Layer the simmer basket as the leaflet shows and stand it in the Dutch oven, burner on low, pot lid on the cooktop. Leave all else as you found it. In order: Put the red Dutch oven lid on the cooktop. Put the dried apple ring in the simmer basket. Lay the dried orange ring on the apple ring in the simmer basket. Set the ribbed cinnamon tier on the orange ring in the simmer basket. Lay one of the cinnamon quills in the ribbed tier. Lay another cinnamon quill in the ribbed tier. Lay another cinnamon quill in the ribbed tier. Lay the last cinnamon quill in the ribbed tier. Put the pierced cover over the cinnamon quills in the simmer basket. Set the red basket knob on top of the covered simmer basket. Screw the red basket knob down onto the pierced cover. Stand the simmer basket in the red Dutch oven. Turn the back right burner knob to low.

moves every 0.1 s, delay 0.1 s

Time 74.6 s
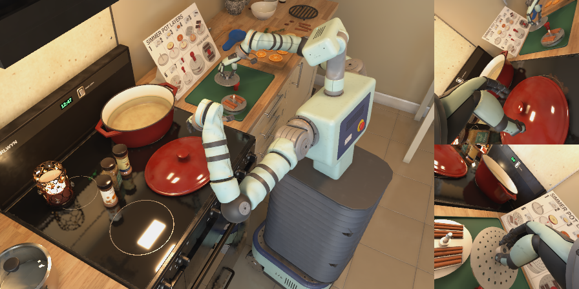C546 R509742590494600499402494483013t513526604i520551605m504552604e597724627 L480721477500600500554500416062t513498604i520423606m505424605e511728409

R516506454499470500500
R513506464499476500500
R509505477499484500500
R505502488
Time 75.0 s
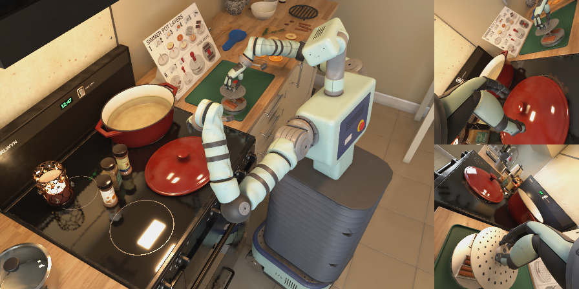C546 R515745575494600497414493450013t513526604i520551605m504552604e595729625 L480721477500600500554500416062t513498604i520423606m505424605e511728409

R503500496500498500500
hold
hold
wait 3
R502500500501500499500
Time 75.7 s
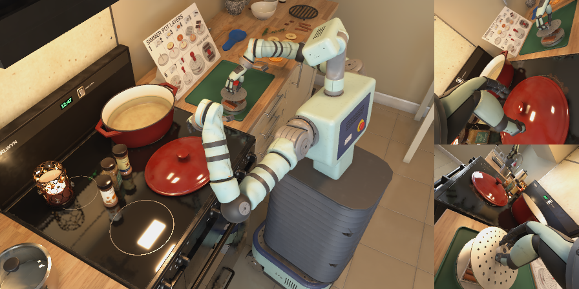C546 R515746574494600497414493449013t513526604i520551605m504552604e595729625 L480721477500600500554500416062t513498604i520423606m505424605e511728409

R502502499502500499500
R502503499
R502503500501500500500t500517494
R502503500
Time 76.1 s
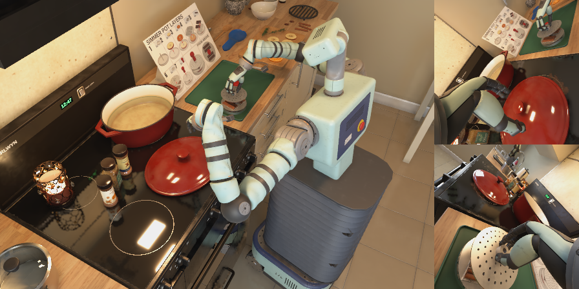C546 R515747573495600499414495448013t513526604i520551605m504552604e594729625 L480721477500600500554500416062t513498604i520423606m505424605e511728409

R501503500
R501501500
hold
hold
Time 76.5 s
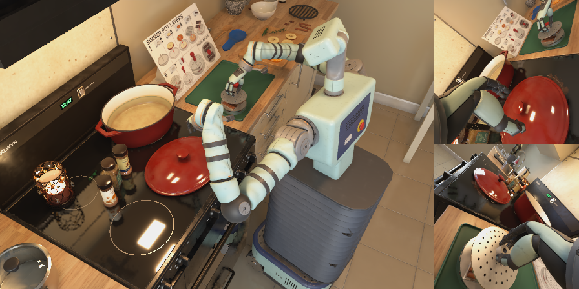C546 R515749574495600499414496448013t512526604i520551605m504553605e594730625 L480721477500600500554500416062t513498604i520423606m505424605e511728409

R502505500
R502512500
R501513500
R501511500t502513496i499494498m500493497
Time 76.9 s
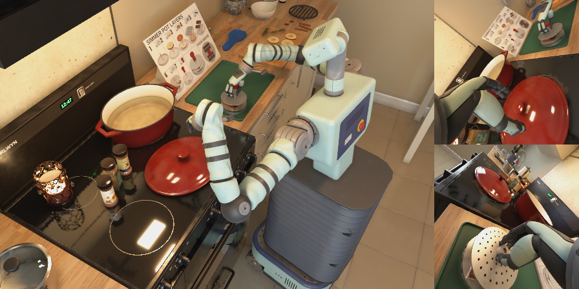C546 R515753573495600499414496448013t512526604i520550605m504553605e595733624 L480721477500600500554500416062t513498604i520423606m505424605e511728409

R502505500t501504499i500498499m500498499
Rt500499500i500501500m500501500
Ri500501500m500501500
Rt500499500i500502500m500502500
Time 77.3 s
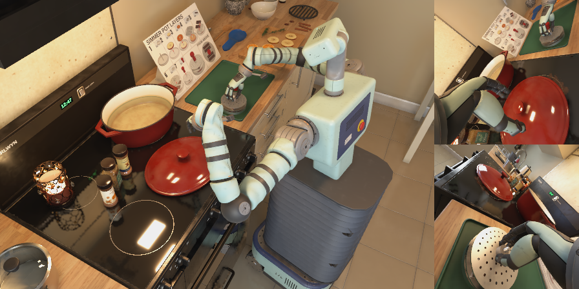C546 R515755573495600499414496448017t512524604i520552605m504555605e596734624 L480721477500600500554500416062t513498604i520423606m505424605e511728409

Rt500498500i500502500m500502500
Rt500494500i500507500m500506500
R501499500t500493500i500508500m500506500
Rt501495500m501505500
hold
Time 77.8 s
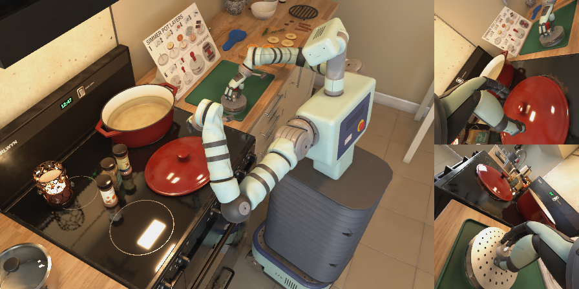C546 R515755573495600499414496448030t512518604i520560605m505561605e595734624 L480721477500600500554500416062t513498604i520423606m505424605e511728409

hold
Ri500501500
hold
Rt501499501
hold
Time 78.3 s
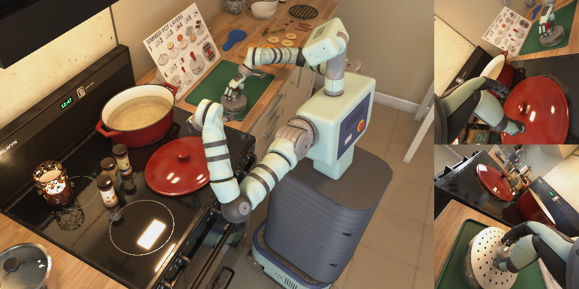C546 R515755573495600499414496448032t512517604i520562605m505562605e595734624 L480721477500600500554500416062t513498604i520423606m505424605e511728409

hold
hold
hold
R502489500
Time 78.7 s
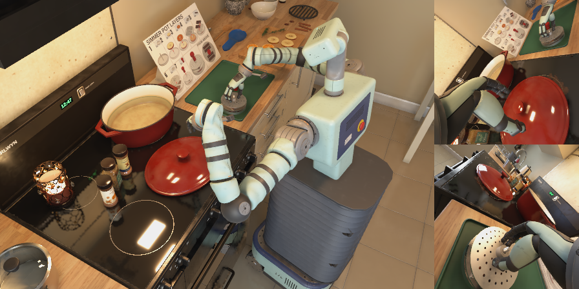C546 R515755573495600499414496448033t513516605i520562605m505562605e595734624 L480721477500600500554500416062t513498604i520423606m505424605e511728409

R502479502t500497500i500503500m500503500
R502470509t500493499i500507500m500507500
R503467518500500499500e501482505
R505482534500500498500t500496500
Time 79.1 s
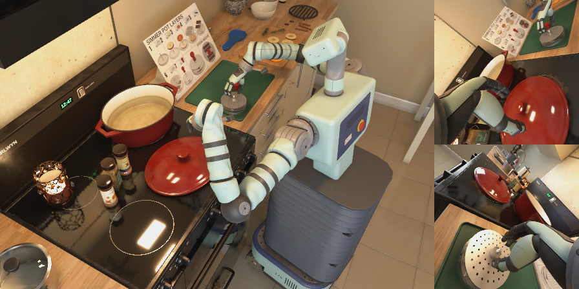C546 R515746576496600499414496448041t513512605i520566605m505566605e595727626 L480721477500600500554500416062t513498604i520423606m505424605e511728409

R506501547500500498500
R507510552500500498500
R507510550501500498500
R506507538
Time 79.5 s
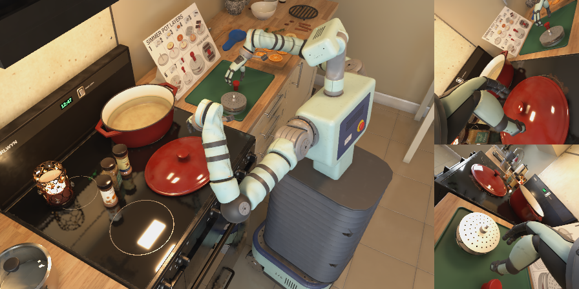C546 R518746596499600499414499448046t513510605i520568605m505568605e603728630 L480720477500600500554500416062t513498604i520423606m505424605e511728409

R504504524501500499500
R503501512
hold
hold
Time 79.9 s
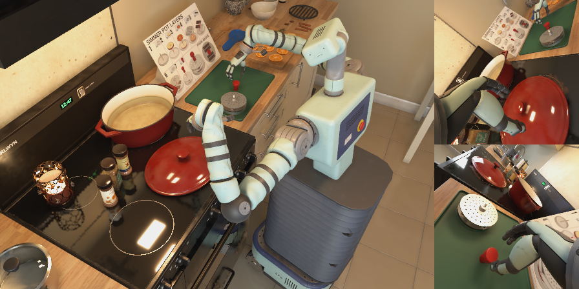C546 R519748606500600500414500448046t513510605i520568605m505568605e605729630 L480721477500600500554500416062t513498604i520423606m505424605e511728409

hold
hold
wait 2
R501504499
R501509499
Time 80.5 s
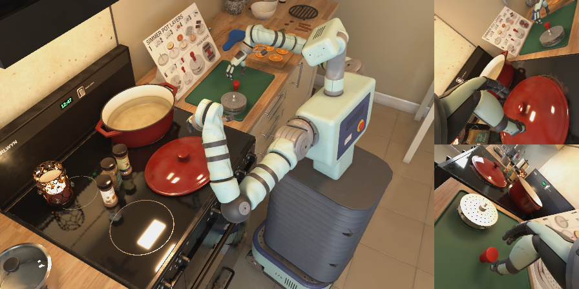C546 R519749605500600500414500448046t513510605i520568605m505568605e605729630 L480721477500600500554500416062t513498604i520423606m505424605e511728409

R502515500
R502518500t500504500i500497500m500498500
R502516500t500506500i500495500m500495500
R502510500i500495500
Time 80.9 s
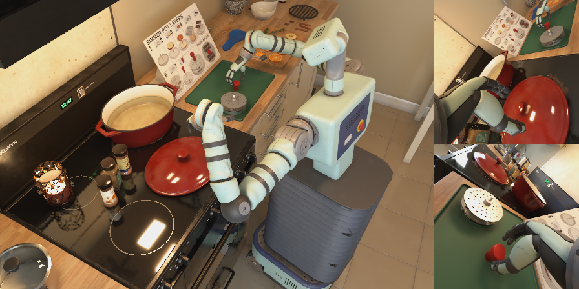C546 R519757605500600500414500448041t513513605i520566605m505567605e606734630 L480721477500600500554500416062t513498604i520423606m505424605e511728409

R502504500t500505499i500495500m500495500
R501500500t500505499i500495500m500496500
Rt500504500i500495500m500496500
Ri500495500m500496500
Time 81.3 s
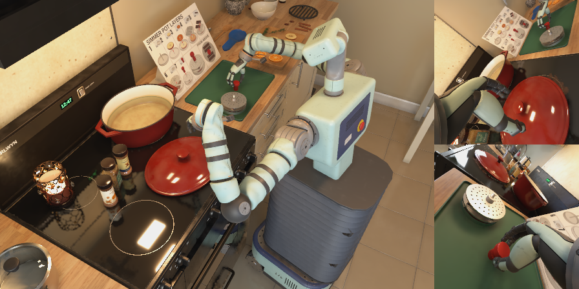C546 R519758605500600500414500448030t513518604i520560605m505561605e607735630 L480721477500600500554500416062t513498604i520423606m505424605e511728409

Rt500503500i500496500m500496500
Rt500499500i500501500m500496500
R502497500t500501500i499500500m500501500
R502489500t500511498i499495499m500496499
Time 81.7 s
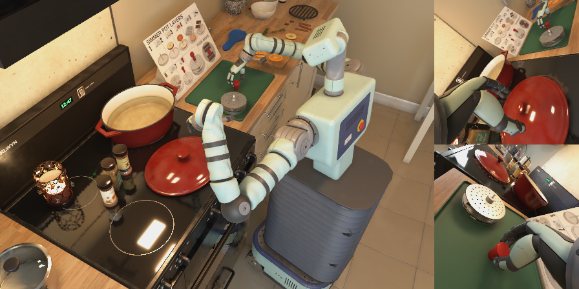C546 R519758605500600500414500448028t513518605i520559605m505558605e607734630 L480721477500600500554500416062t513498604i520423606m505424605e511728409

R501479499t501521494i499490497m500492497
R500466493499496500500
R499457484499491501500i499489498m499490497
R498464468500482501500t502518495i498489498
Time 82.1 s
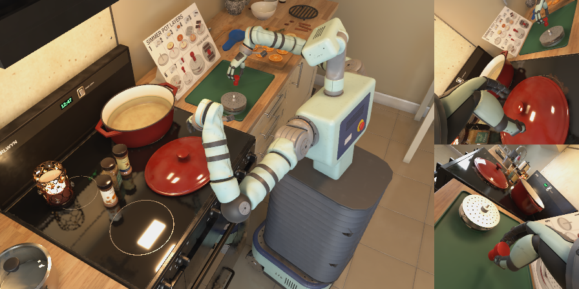C546 R518745602500600499418499443024t513521604i521558605m505558605e603726630 L480720477500600500554500416062t513498604i520423606m505424605e511728409

R496478455500474500500t502519494m499490496
R494490449500471500500i498489497m500490496
R494497450500471500500t503521493i498488496e466501478
R496499461500477500500t503522493m500490496e472503480
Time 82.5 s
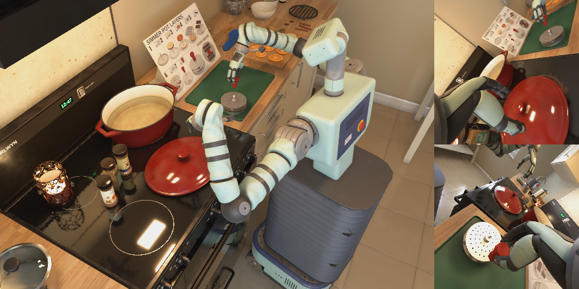C546 R515739581500600500448500414024t513521604i520557605m505557605e589723623 L480721477500600500554500416062t513498604i520423606m505424605e511728409

R499499474500485500500t503524492m500489496
R501499488499493500500i499487496
Rt502525491
Ri498487496m500488495
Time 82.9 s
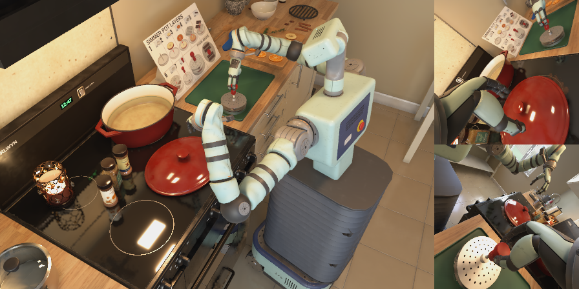C546 R515739574500600499461499408024t513521604i521557605m505557605e584724619 L480721477500600500554500416062t513498604i520423606m505424605e511728409

hold
Rt503525491
hold
hold
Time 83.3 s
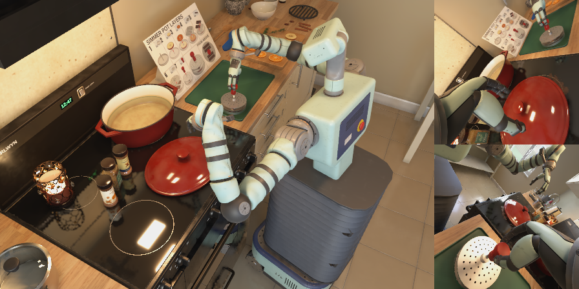C546 R515739574500600499461499408024t513521604i520557605m505557605e584724619 L480721477500600500554500416062t513498604i520423606m505424605e511728409

hold
R503501499
R504503498
R503504498
R502505499
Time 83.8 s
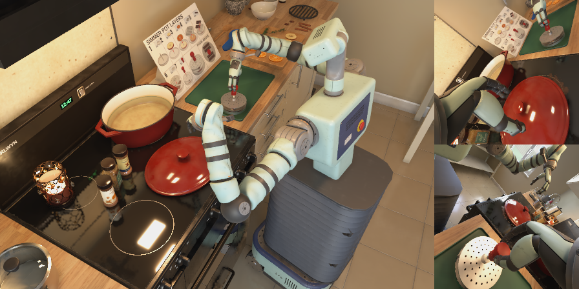C546 R515741574500600499461499408024t513521604i520557605m505557605e585725619 L480721477500600500554500416062t513498604i520423606m505424605e511728409

R502507500
R502506500
R502503500
hold
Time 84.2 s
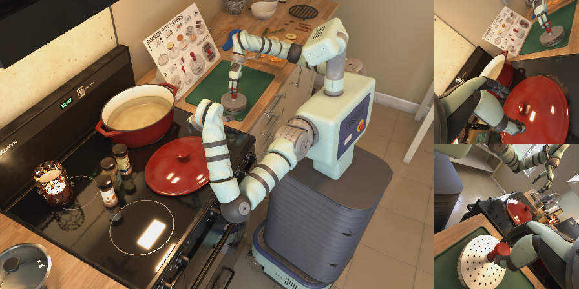C546 R515744574500600499460499408024t513521604i520557605m505557605e585727619 L480721477500600500554500416062t513498604i520423606m505424605e511728409

hold
R502500499501511501500
R501500499501525501500
R501501499501539500500
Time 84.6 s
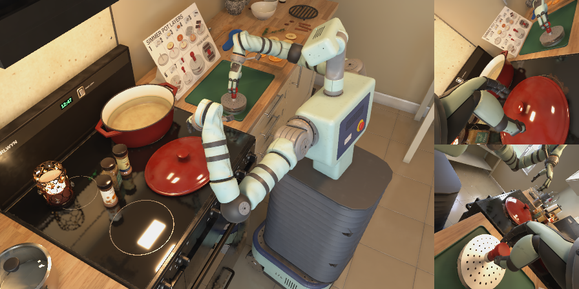C546 R515744574500600500450500414024t512521604i520556605m505557605e588727621 L480721477500600500554500416062t513498604i520423606m505424605e511728409

R501501499500549500500e514493511
R500500499500554501500
R500500499500555501500e500478502
R500501499499555501500
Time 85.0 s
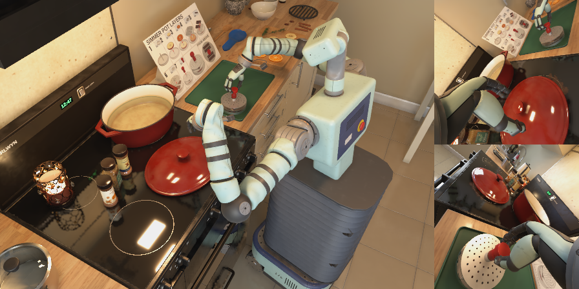C546 R515744573500600501405500470024t512520604i520556605m505557605e592720625 L480720477500600500554500416062t513498604i520423606m505424605e511728409

R500501499499556501500
R500500500500556500500
R500500500500555500500t506526490
R500501500500555501500
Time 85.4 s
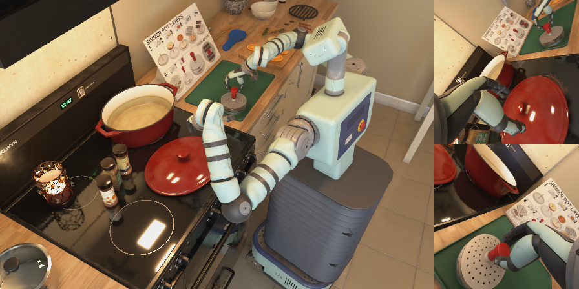C546 R515744573501600500414500550024t511521604i520556605m505557605e583701617 L480720477500600500554500416062t513498604i520423606m505424605e511728409

R500501500501556501500
R501501500501556500500
R501502500500554499500e482444433
R501501501500546500500e489445425
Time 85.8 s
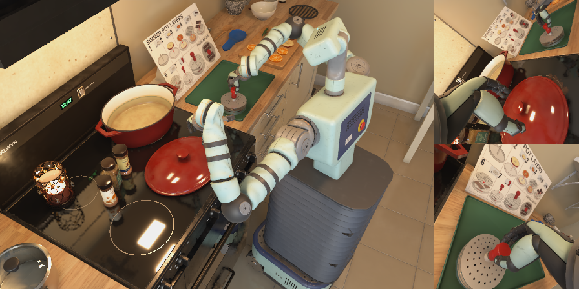C546 R515744574500600500479500598024t513521604i520557605m505558605e573678594 L480720477500600500554500416062t513498604i520423606m505424605e511728409

R501500501501536501500t503519495i499489497m500490497e493466435
R500499501500520501500t501507499i499496499m500497499
R500498501500504501500t500499500i500501500m500501500e499496489
R502498501500488501500m500501500
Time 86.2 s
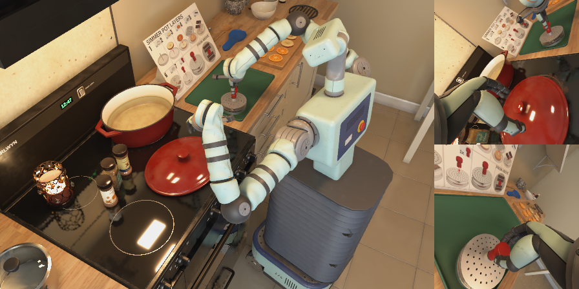C546 R515744574500600500521500598025t512520604i520557605m505559605e572668577 L480721477500600500554500416062t513498604i520423606m505424605e511728409

R502499500500475500500t501499500i500502500m500502500
R503499500500461500500t500499500i500503500m500502500
R503498500500449500500t499494500i500506500m500506500
R502498500500445500500t499490500i500508500m500508500
